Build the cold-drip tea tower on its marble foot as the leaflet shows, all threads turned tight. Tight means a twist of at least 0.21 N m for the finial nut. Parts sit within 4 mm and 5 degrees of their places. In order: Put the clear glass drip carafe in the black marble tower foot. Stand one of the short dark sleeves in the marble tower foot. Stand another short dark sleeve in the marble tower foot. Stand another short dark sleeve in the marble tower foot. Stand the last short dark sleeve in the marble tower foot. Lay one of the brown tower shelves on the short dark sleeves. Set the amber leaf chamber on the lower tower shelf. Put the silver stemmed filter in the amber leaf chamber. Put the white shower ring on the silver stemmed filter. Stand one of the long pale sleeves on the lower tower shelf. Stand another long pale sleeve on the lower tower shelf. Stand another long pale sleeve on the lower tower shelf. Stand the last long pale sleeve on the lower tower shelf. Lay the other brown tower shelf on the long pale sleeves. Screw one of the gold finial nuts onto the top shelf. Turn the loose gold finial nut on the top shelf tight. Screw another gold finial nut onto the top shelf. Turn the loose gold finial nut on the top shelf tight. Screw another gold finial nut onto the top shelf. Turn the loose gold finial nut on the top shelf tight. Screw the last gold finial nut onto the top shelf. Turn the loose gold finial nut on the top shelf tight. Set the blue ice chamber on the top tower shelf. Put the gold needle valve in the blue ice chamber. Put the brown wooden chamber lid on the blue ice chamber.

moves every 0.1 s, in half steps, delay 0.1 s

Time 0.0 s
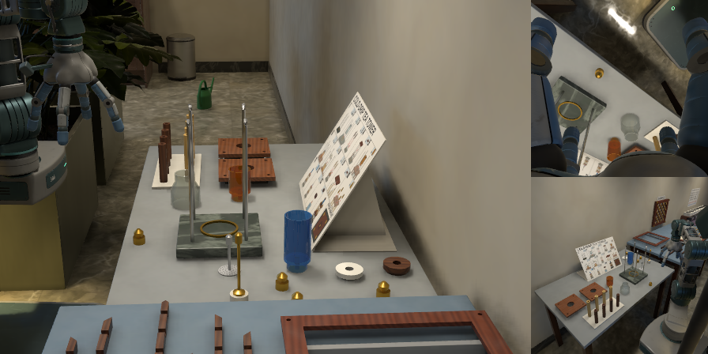C521 R400612624500600500502500600161t500407658i593500658m500593658r407500658e347556671

hold
R500496500
R500484500e500486500
R500470500e500468500
R500456500e500458500
R500448500e500456500
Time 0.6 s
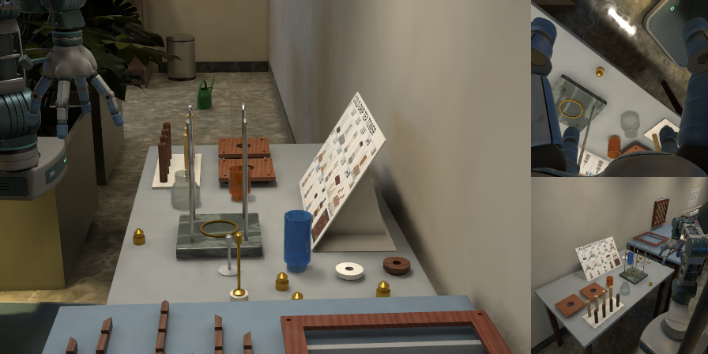C521 R400608624500600500503500600161t500407658i593500658m500593658r407500658e347553671

R500444500e500456500
R501450502e500458500
R501456502e502458499
R500456500e503458501
R498458501e503458501
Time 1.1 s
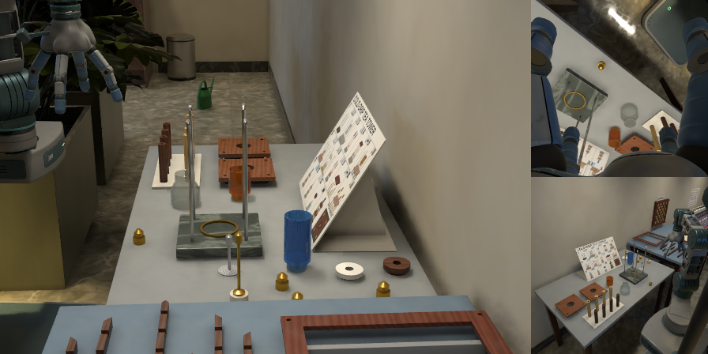C521 R401595624500600500502500600161t500407658i593500658m500593658r407500658e347541671

R498460501e500458500
R500460500e502458499
R500460500e502458499
R500466500e502458499
R500476500e502464499
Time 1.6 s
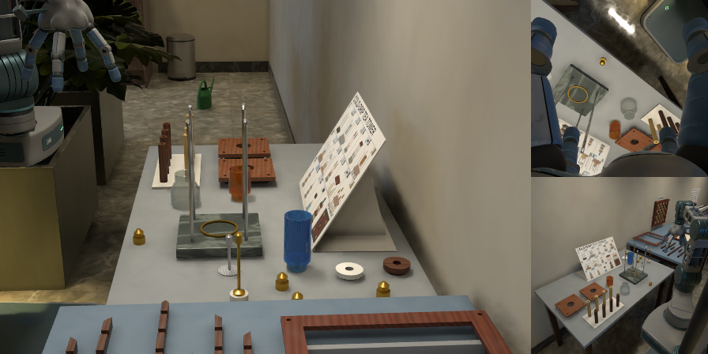C521 R400584624500600500503500600161t500407658i593500658m500593658r407500658e347530672

Re501482495
hold
hold
hold
hold
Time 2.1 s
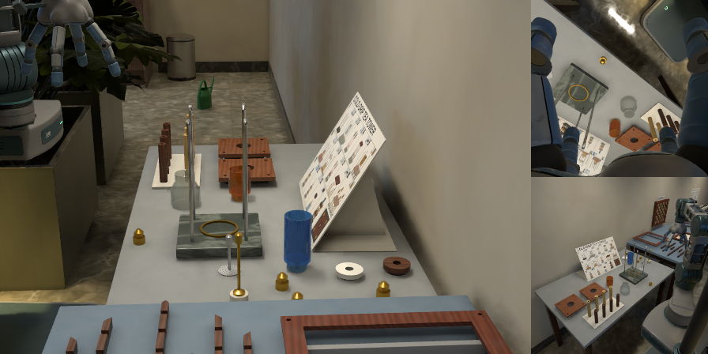C521 R400582624500600500502500600161t500407658i593500658m500593658r407500658e347526672

Rt500499500i501500500m500501500r499500500
Rt500494497i507500497m500507497r493500497
Rt500484491i516500491m500516491r484500491
Rt500477485i523500485m500523485r477500485
Rt500478485i522500484m500522484r478500484
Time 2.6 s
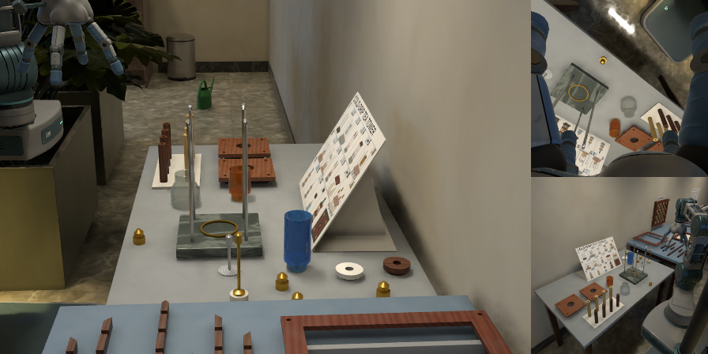C521 R400582624500600500503500600161t500396652i603500653m500603653r397500653e347526672

Ri515500489m500515489r485500489
hold
hold
Ri501500499m500501499r499500499
R502504503t500509505i491500505m500491505r509500505
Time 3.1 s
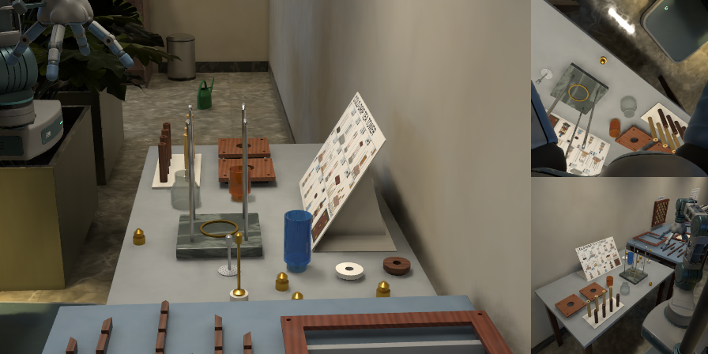C521 R400582624500600500503500600161t500378640i622500640m500622640r378500640e347526672

R508516514t500513508i487500508m500487508r513500508
R517534525i487500508m500487508r513500508
R527556538t500511507i488500508m500488508r512500508
R535574549t500512509i487500509m500487509r513500509
R545578557t500511508i489500508m500489508r511500508
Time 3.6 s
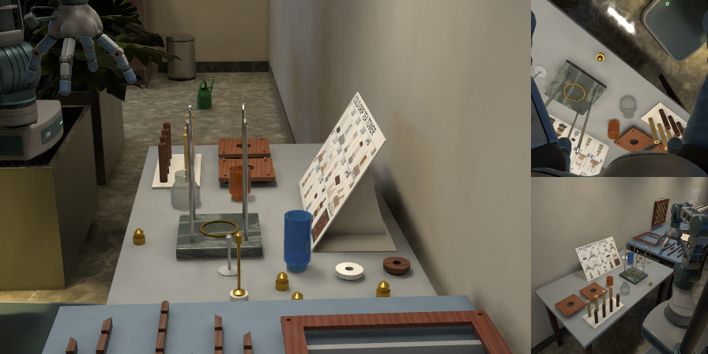C521 R405591630500600500503500600161t500394649i606500649m500606649r394500649e347526673

R550576561t500512507i489500507m500489507r511500507
R552572565t500515503i488500504m500488504r512500504
R553566567t500515501i486500502m500486502r514500502
R555562570t500512500
R557560571t500512500i488500500m500488500r512500500
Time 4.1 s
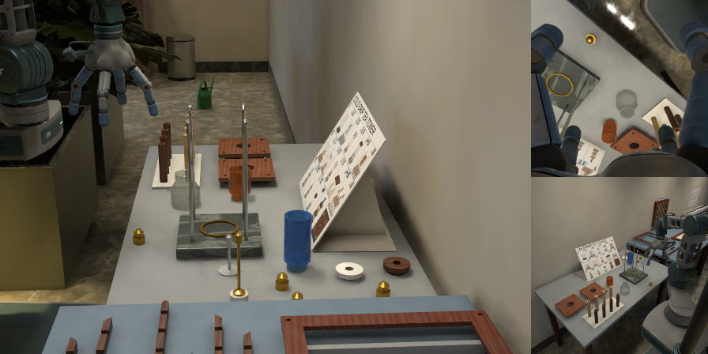C521 R418611647500600500503500600153t500416657i588500658m500587658r412500658e354526675

R557558571t500513500i488500500m500488500r512500500
R559556570t500512500i488500500m500488500r512500500
R557558571t500512500i488500500m500489500r512500500
R557560571t500512500i488500500m500488500r512500500
R557562571t500512500i488500500m500488500r512500500
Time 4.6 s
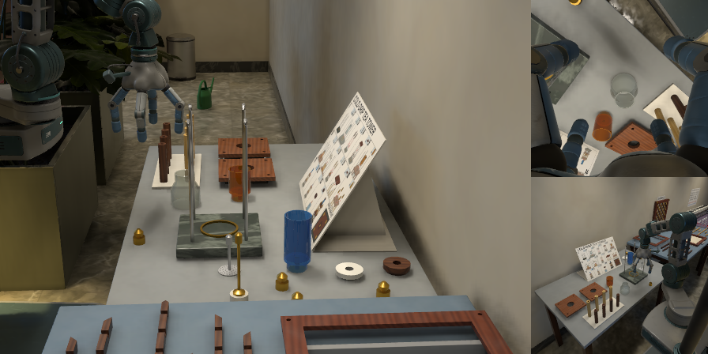C521 R435628668499600500503500600114t500436658i569500658m500569658r431500658e374526679

R555564567t500512500i488500500m500488500r512500500
R551568563t500505500i488500500m500488500r512500500
R545570557t500505500i489500500m500489500r511500500
R536566546t500506499i492500499m500492499r508500499
R526560533t500501500i499500500m500499500r501500500
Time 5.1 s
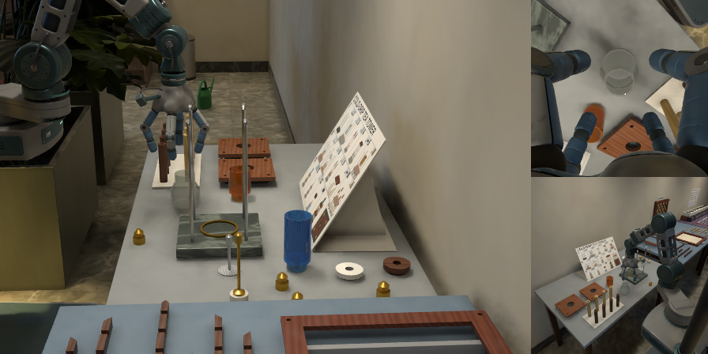C521 R447645683499600500502500600088t500447657i554500658m500554658r446500658e392530684

R517548520t500506499i491500499m500491499r509500499
R508534509t500499500i499500500m500499500r501500500
R502516503
R500504500
hold
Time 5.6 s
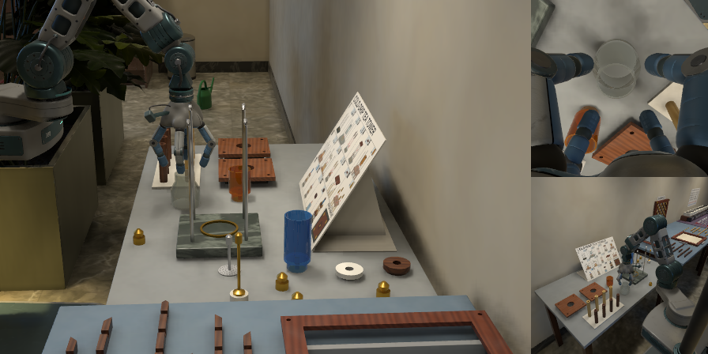C521 R450654687500600500503500600082t500450657i550500657m500550657r450500657e402535687

hold
R502520496t500508500i492500500m500492500r508500500
R505540493t500511500i488500500m500488500r512500500
R503544494t500511500i488500500m500488500r512500500
R501536497t500511500i488500500m500488500r512500500
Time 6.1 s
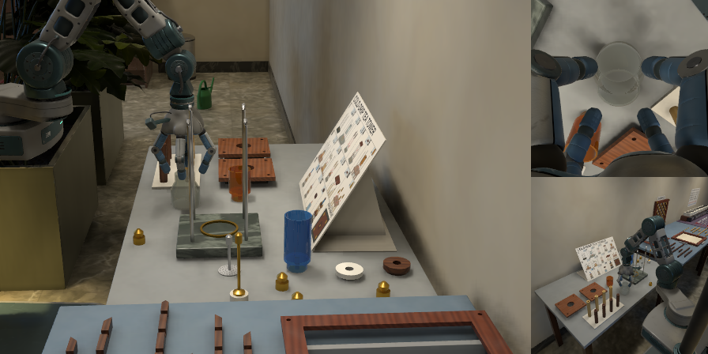C521 R450661686500600500502500600064t500459657i541500657m500541657r459500657e407538687

R500520500t500505500i496500500m500496500r504500500
Rt500503500i494500499m500494499r506500499
Rt500503500i496500500m500496500r504500500
Rt500504500
Ri501500501m500497501r499500501
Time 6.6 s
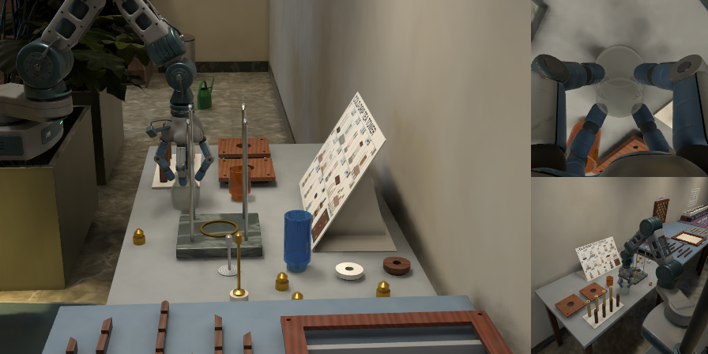C521 R450663686500600500502500600050t500466657i534500657m500534657r466500657e409539687

Rt500502499i494500498m500495498r505500498
Rt500507497i486500495m500487495r513500495
Rt500512495i479500491m500480491r520500491
Ri480500492m500482492r519500492
hold
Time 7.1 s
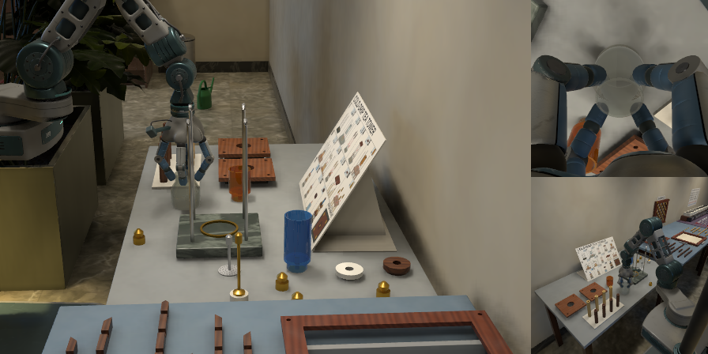C521 R450664686500600500502500600046t500467656i533500657m500532657r468500656e409539687

Rr518500493
hold
hold
R500474500
R500446500
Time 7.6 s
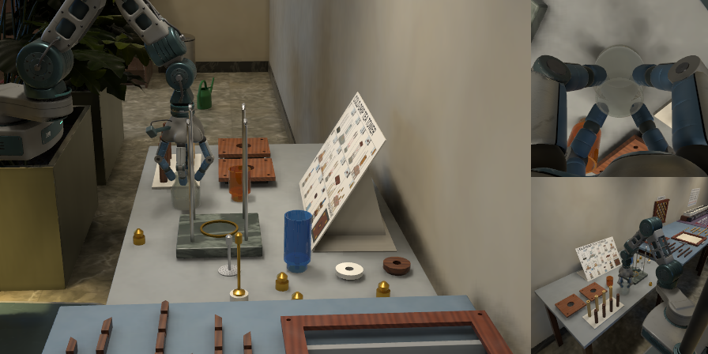C521 R450663686500600500502500600046t500468656i533500657m500532657r468500656e409539687

R500420500500504500500
R503404498500506500500
R508394493501508502500
R513392490501508502500
R517392485500508500500
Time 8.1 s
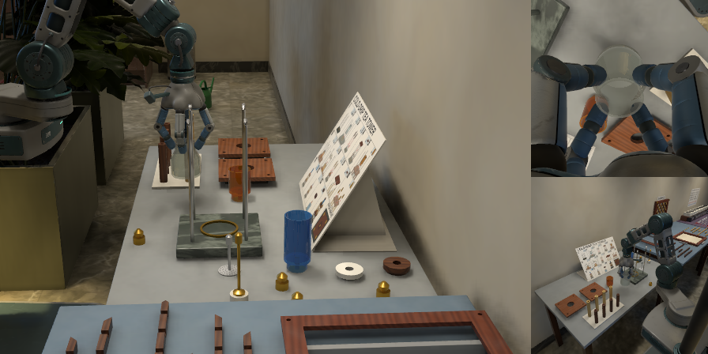C521 R451639685500600500507500600046t500468656i533500657m500532657r468500656e395531687

R520394483500508500500
R525396479499508503500
R529398474499506503500
R533400469501506502500
R535402461500508500500
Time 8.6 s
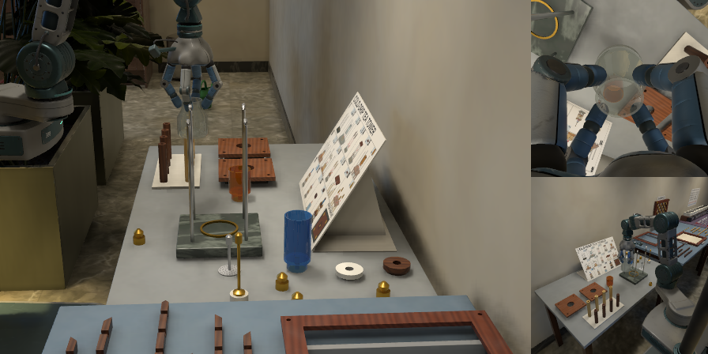C521 R458612680500600500514500599045t500468656i533500657m500532657r468500656e388528686

R537408453500508500500
R539412447500508500500
R539420436500508500500
R538432427500508500500
R536450414500508500500
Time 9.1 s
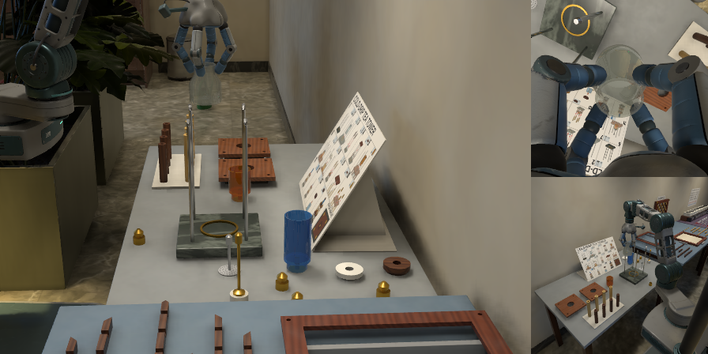C521 R468586664500600500522500598045t500468656i533500657m500532657r468500656e399533681

R534470404500508500500
R527498394498508501500
R520526396500508500500
R515554410500508500500
R512574428499508498500
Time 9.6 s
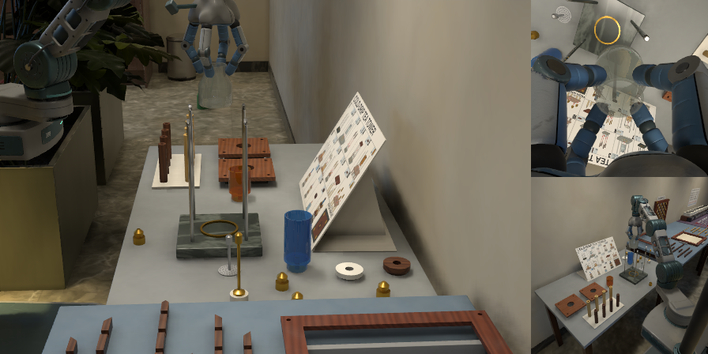C521 R475586641500600501528499596045t500468656i533500657m500532657r468500656e412546669

R507588457497506499500
R502598480
R500604496
R500606500
R500608500
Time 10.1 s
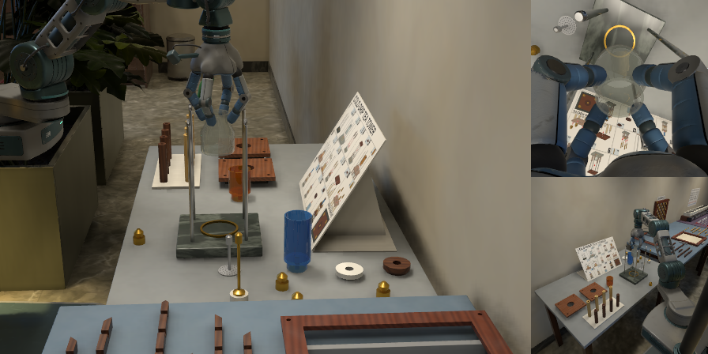C521 R476612633499600500531500595045t500468656i533500657m500532657r468500656e411547664

R501610502
R498608501
R499604503
R499592503
R501578502
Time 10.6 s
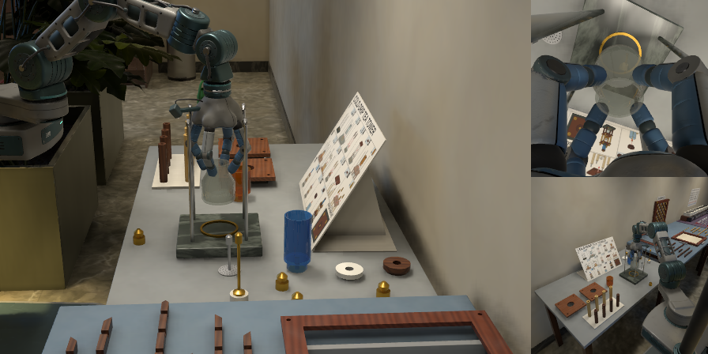C521 R476640633499600500532500595045t500468656i533500657m500532657r468500656e414551662

R500558500
R498542501
R500522500
hold
R500498500
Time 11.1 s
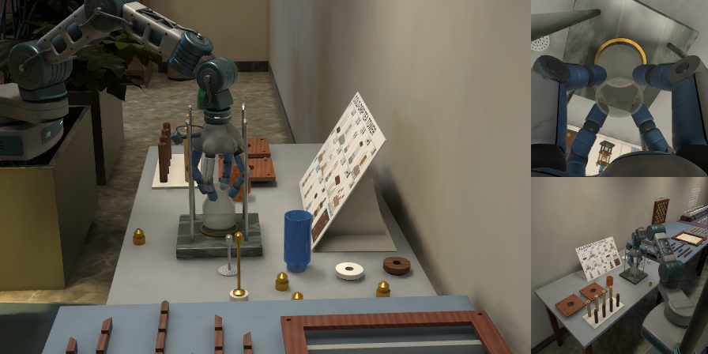C521 R476652633500600500531500595045t500468656i533500657m500532657r468500656e417556661

hold
hold
R499502503
R498504504
R498508504
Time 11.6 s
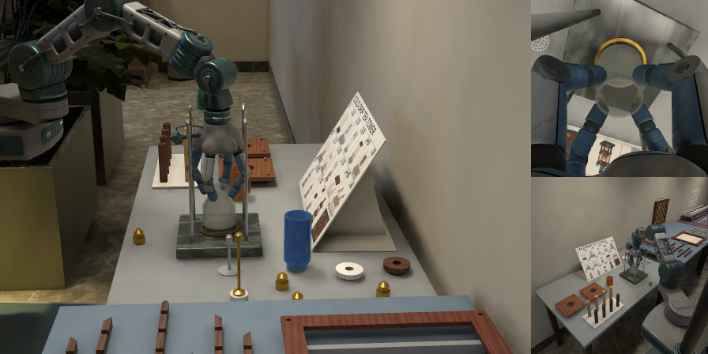C521 R476653633500600500531500595045t500468656i533500657m500532657r468500656e417556661

R498508501
R498510501
R500508500
R500508500
R500508500
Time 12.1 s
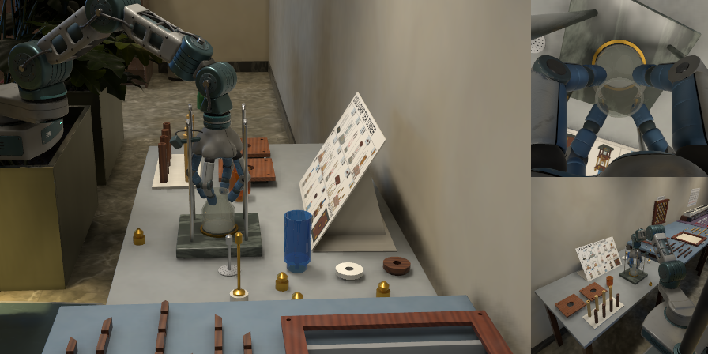C521 R475655634500600500531500595045t500468656i533500657m500532657r468500656e417556661

R500510500
R500508500
R500504500
hold
hold
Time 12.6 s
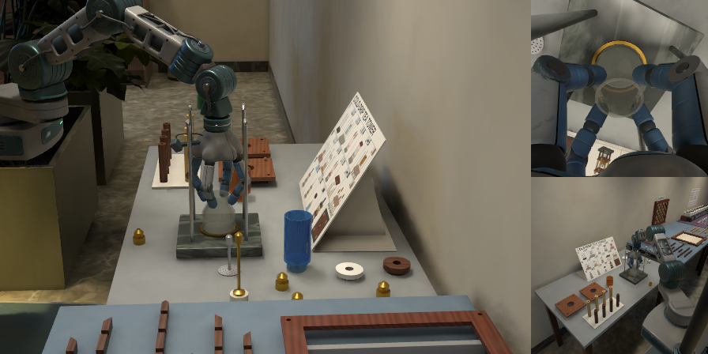C521 R475657634500600500531500595045t500468656i533500657m500532656r468500656e418557660

Rt500505498i490500496m500491497r509500497
Rt500499500i500500501m500500501r500500501
R500502500t500498500i502500500m500502500r498500500
Rt500496500i504500500m500504500r496500500
Rt500490501i511500500m500511500r489500500
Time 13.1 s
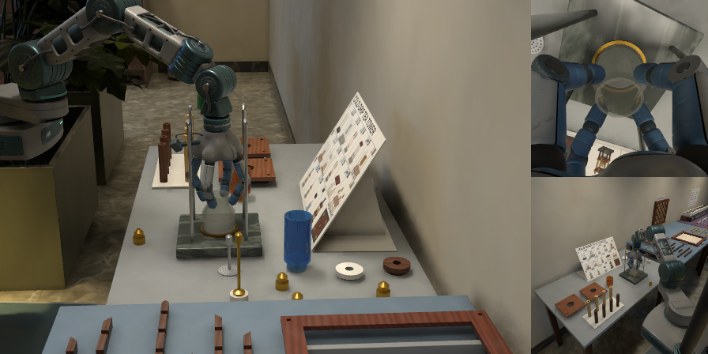C521 R475657634500600500531500595050t500465657i535500657m500534657r466500657e418557660

Rt500489501i512500500m500512500r488500500
Ri508500500m500509500r491500500
R500492500t500501500i497500500m500498500r502500500
R500472500t500513497i481500496m500482496r518500496
R500446500t500505500i495500500m500496500r504500500
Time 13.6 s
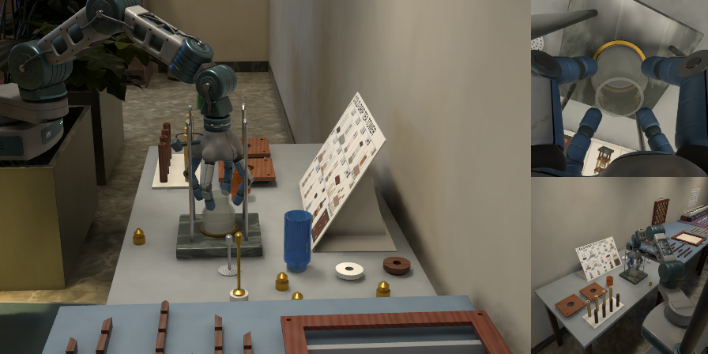C521 R475656634500600500531500595067t500457657i543500657m500543657r457500657e418557660

R498420501t500503501i498500501m500498501r503500501
R500404500t500508498i488500496m500488497r512500497
R500396500t500500501i501500501m500501501r499500501
R500394500t500499501
R500392500
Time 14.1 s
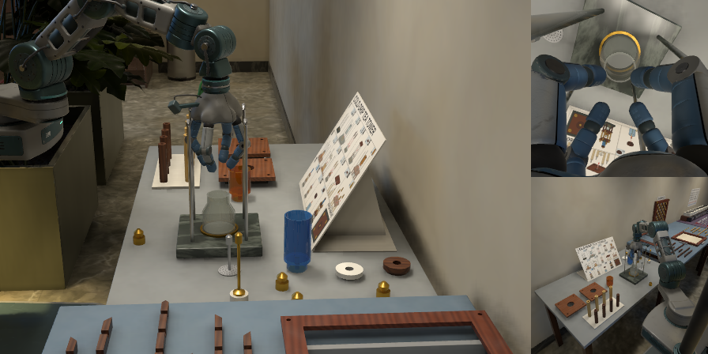C521 R475632634500600499531501595047t500466657i531500656m500532656r468500656e412549663

R500394500
R499398498
R499404498
R500418500
R501436506
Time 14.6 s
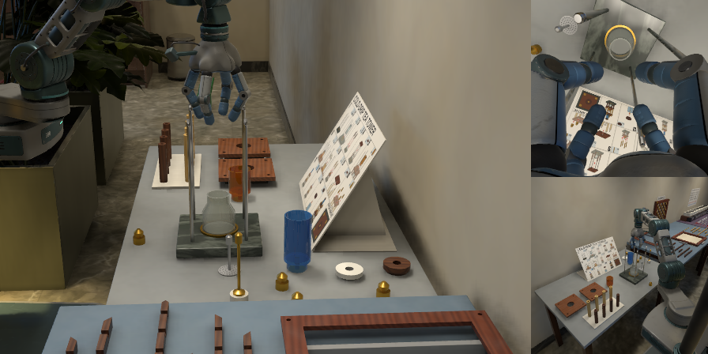C521 R475605633501600499531500595055t500463658i537500658m500537657r463500657e410546665

R497458518501502502500
R493478536
R489494564
R485506585e462456543
R480516597500502500500e456458544
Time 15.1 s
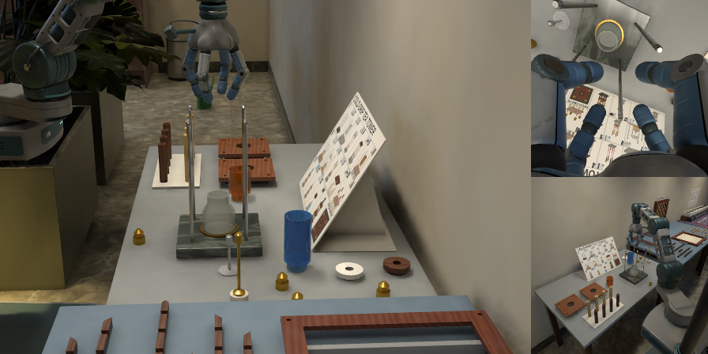C521 R474598644500600500532500595055t500463658i537500658m500537657r463500657e408542669

R477524599500504500500
R476530602
R475534600501504502500
R471538593
R470542592502504499500
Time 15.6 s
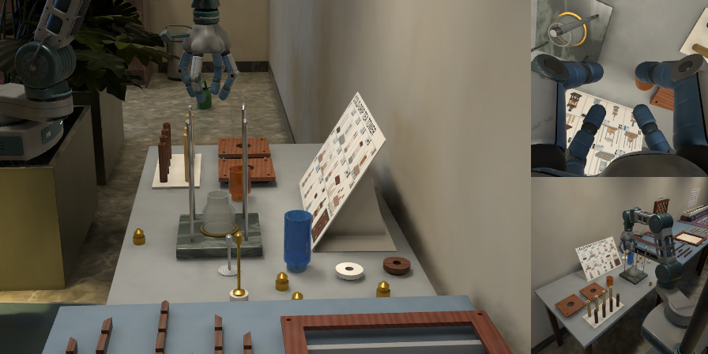C521 R467605670500600500535500594055t500463658i537500658m500537657r463500657e397533682

R466548589502504499500
R461552585500504500500
R458556580501504502500
R454560576
R450562569500504500500
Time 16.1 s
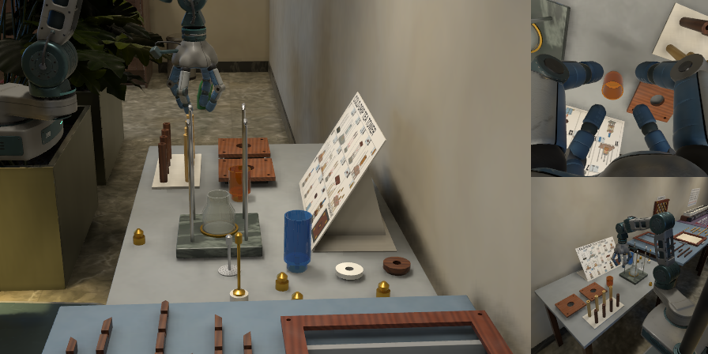C521 R456621695500600500539500592055t500463658i537500658m500537657r463500657e389528692

R445562564500504500500
R439562563500504500500
R438560561
R438556564501504502500
R442550564
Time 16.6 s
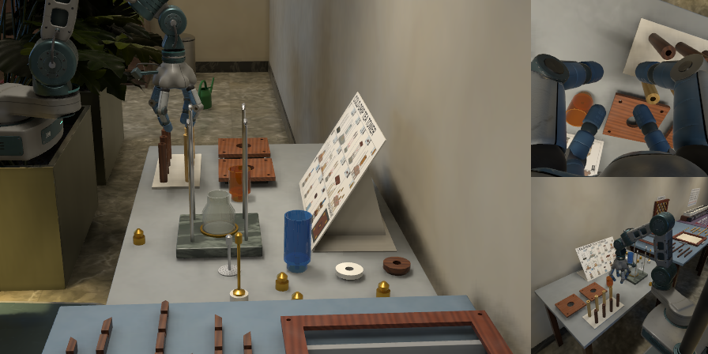C521 R441636710500600499542501591055t500463658i537500658m500537657r463500657e386527697

R453544558502502499500
R464538549502502499500
R475534533
R488526519501502502500
R496514509
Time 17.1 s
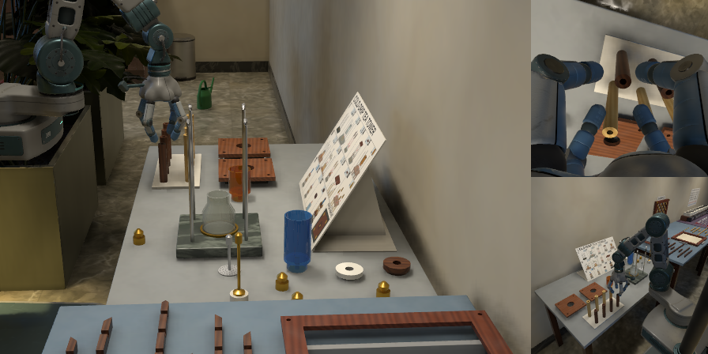C521 R431647723500600500544500590055t500463658i537500658m500537657r463500657e387527705

R499504503500500500500
hold
hold
R502524499t500510500i491500500m500492500r508500500
R502552499t500513500i488500500m500488500r512500500
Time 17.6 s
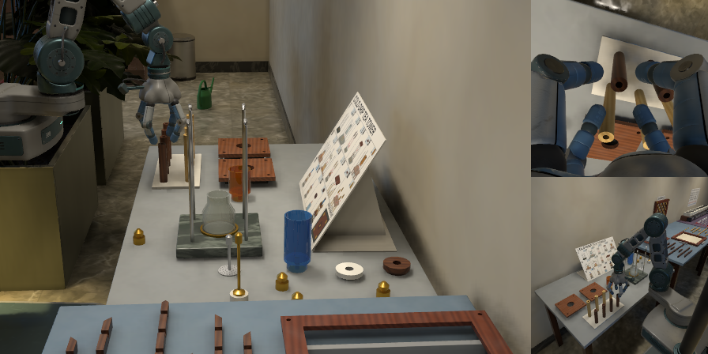C521 R431649723500600500544500590055t500463658i537500658m500537657r463500657e388528706

R500568500t500513499i487500500m500488500r512500500
R499570498t500513499i487500500m500488500r512500500
R499560498t500506500i489500500m500488500r512500500
R500542500t500505500i494500500m500495500r505500500
R500522500t500503500i496500500m500495500r505500500
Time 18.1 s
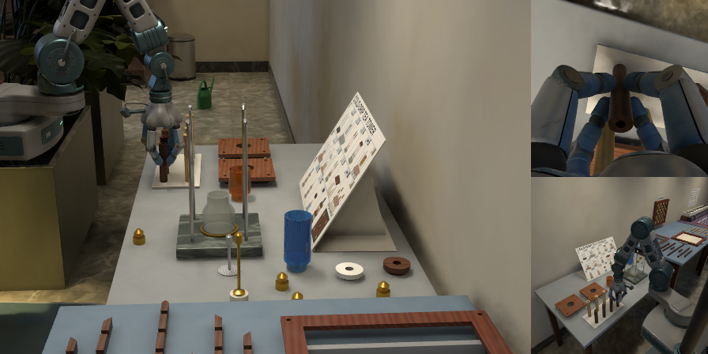C521 R431666723499600500544500590020t500481658i519500658m500520658r480500658e403534712

Rt500505498i493500497m500494497r506500497
R500500500t500509495i485500492m500487493r513500493
Rt500512494i481500489m500482490r517500490
Rt500510494i483500490m500484491r516500491
Rt500511495i482500490m500483491r517500491
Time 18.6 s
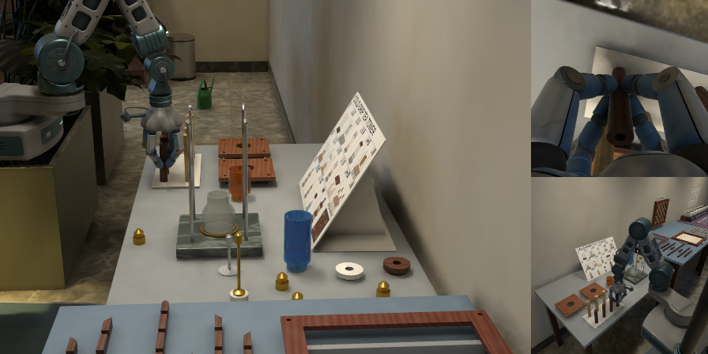C521 R431667723500600500544500590015t500483657i517500657m500517657r483500657e405536713

Rt500511494m500483490
hold
hold
R500476500
R499452498
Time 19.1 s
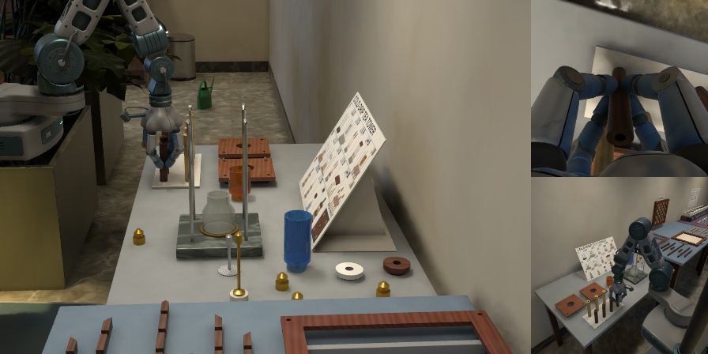C521 R431667723500600500544500590015t500484656i517500657m500517656r483500657e405536713

R497442488
R496444472
R505436453
R513426439e438480437
R521420432
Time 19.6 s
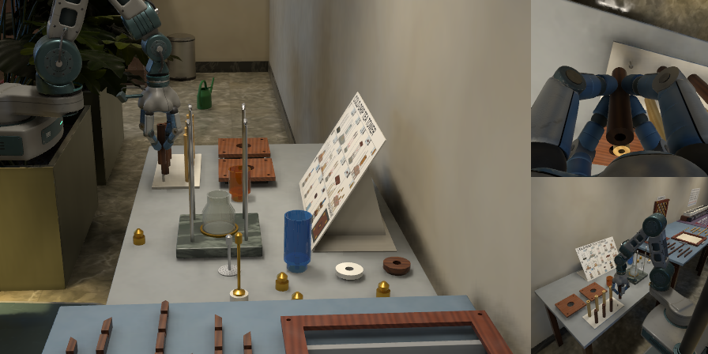C521 R431650716500600500544500590015t500484656i517500657m500517656r483500657e391529704

R525420432
R532418435
R535418436
R536420435
R536422435
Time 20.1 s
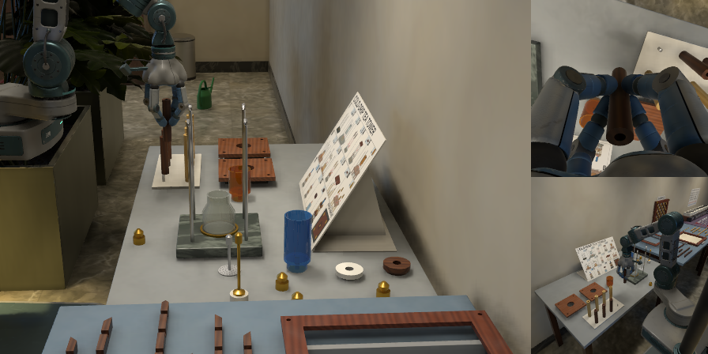C521 R439629699500600500544500590015t500484656i517500657m500517656r483500657e378526691

R536424431500502500500
R536426426500504500500i481501490r517501491
R534428423498506501500
R535432422498506501500
R534434420500506500500
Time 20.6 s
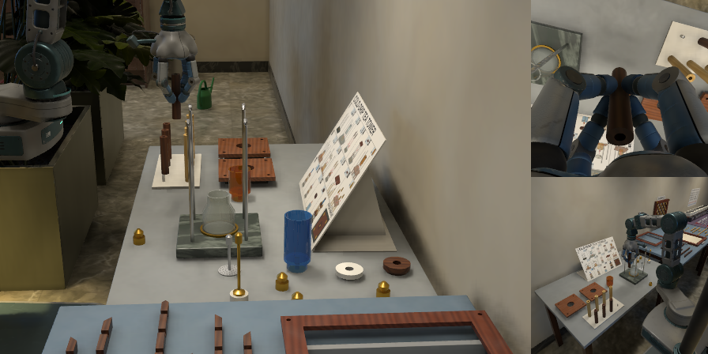C521 R448608680500600500547500588015t500484656i516500657m500517656r483500657e377526686

R532436416500506500500
R531440415
R531446415500504500500
R528456421500504500500
R523468431498504501500
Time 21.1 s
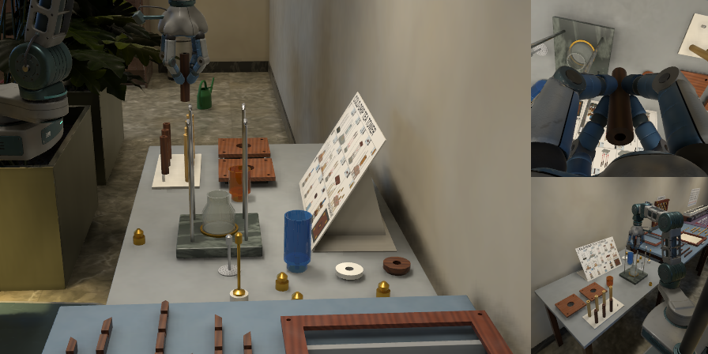C521 R456592658500600501551499586015t500484656i516500657m500517656r483500657e386529678

R518484448
R514498464499500498500i481501489m500483491r517501491
R510502481
R503500494
hold
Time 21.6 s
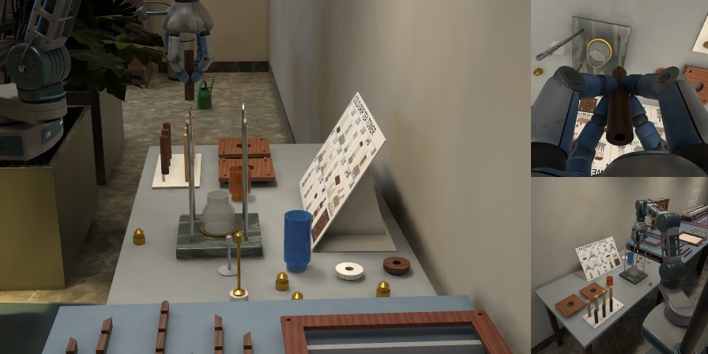C521 R460589647500600500552500586015t500484656i516500657m500517656r483500657e392532672

hold
hold
R500502500
R500506500
R500508500t500510495i481501489r517501490
